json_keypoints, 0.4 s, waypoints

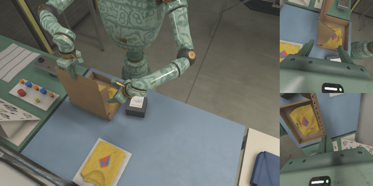R 519 -68 345, 20 -1 -98, 98 -1 20, 2. L 493 138 273, -1 -70 -71, -100 1 0, 80. Base. Camera 900 502 1060, -49 -26 -83, -43 90 -3
{"right": {"points": [494.9, -67.0, 462.9, 507.9, -67.8, 343.1, 529.7, -68.1, 347.5]}, "left": {"points": [494.0, 222.2, 358.2, 443.1, 138.4, 273.1, 542.6, 137.4, 272.7]}, "base": [0.0, 0.0, 0.000]}

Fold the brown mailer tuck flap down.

{"right": {"points": [454.0, -70.6, 447.1, 501.5, -72.4, 336.4, 519.1, -72.5, 345.8]}, "left": {"points": [493.9, 221.9, 358.3, 443.0, 138.1, 273.1, 542.5, 137.1, 272.7]}, "base": [0.0, -0.1, 0.000]}
